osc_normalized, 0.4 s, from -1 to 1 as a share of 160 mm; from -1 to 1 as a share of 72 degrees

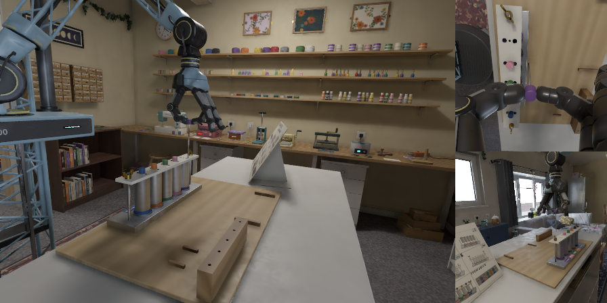R 577 288 287, 1 1 -100, 100 9 1, 12, tips 0 -19 157, 30 102 174, 0 16 159, -30 95 176. Base. Camera 1042 -391 369, -42 88 -21, 90 44 5

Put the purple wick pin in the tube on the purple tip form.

[-0.273, 0.239, -0.011, 0.000, 0.000, 0.000, 1.00, 0.000, 0.000, 0.000, 0.000, 0.000, 0.000, 0.000, 0.000, 0.000, 0.000, 0.000, 0.000, 0.000, 0.000, 0.000]
